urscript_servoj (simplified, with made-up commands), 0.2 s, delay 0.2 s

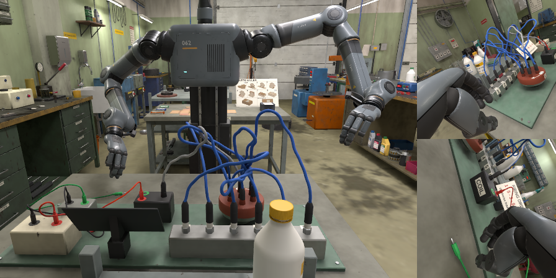R joints -33 59 -23 122 -7 -21 20, 392 -306 85, 33 -22 -92, 77 62 13, 21, tips 17 28 124, 25 66 124, 6 66 124, -13 40 67. L joints -16 111 -43 98 33 48 55, 420 470 222, 17 -39 -91, -82 45 -35, 24, tips 16 -27 124, 25 -67 125, 6 -67 125, -13 -41 66. Torso joints 784. Base. Camera 1281 106 473, -96 -8 -28, -8 100 -1
right: servoj([-0.5774, 1.0373, -0.3948, 2.1365, -0.1164, -0.3676, 0.3574])
right: rq_move(199)
right: set_thumb([0.017, 0.028, 0.124])
right: set_index([0.025, 0.066, 0.124])
right: set_middle([0.006, 0.066, 0.124])
right: set_ring([-0.013, 0.040, 0.067])
left: servoj([-0.2752, 1.9319, -0.7457, 1.7152, 0.5723, 0.8374, 0.9636])
left: rq_move(192)
left: set_thumb([0.016, -0.027, 0.124])
left: set_index([0.025, -0.067, 0.125])
left: set_middle([0.006, -0.067, 0.125])
left: set_ring([-0.013, -0.041, 0.066])
set_torso([0.784])
set_base([0.000, 0.000, 0.0000])

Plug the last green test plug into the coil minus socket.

right: servoj([-0.5247, 1.1300, -0.3967, 2.1794, 0.1566, -0.4910, 0.4988])
right: rq_move(198)
right: set_thumb([0.017, 0.027, 0.123])
right: set_index([0.026, 0.067, 0.125])
left: set_middle([0.006, -0.066, 0.125])
left: set_ring([-0.013, -0.041, 0.065])
set_base([0.000, 0.000, 0.0003])
